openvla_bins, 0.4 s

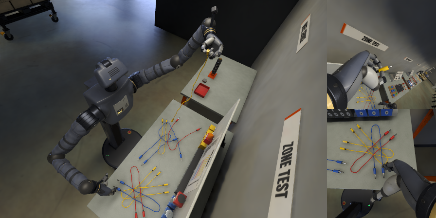R -359 499 1042, 2 -8 100, 51 86 6, 96, tips 15 -12 123, 21 106 124, 4 106 125, -13 107 122, -28 104 102. L 197 -243 689, -61 72 -32, -79 -55 27, 1, tips 18 -35 106, 19 -56 108, 6 -45 63, -10 -43 56, -22 -42 51. Base. Camera 1311, 11 -56 -82

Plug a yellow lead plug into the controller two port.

128 128 128 128 128 128 255 128 128 128 128 128 128 128 128 128 128 128 128 128 128 128 127 124 122 126 129 132 0 127 132 130 127 125 130 128 128 128 128 128 128 128 128 128 128 128 128
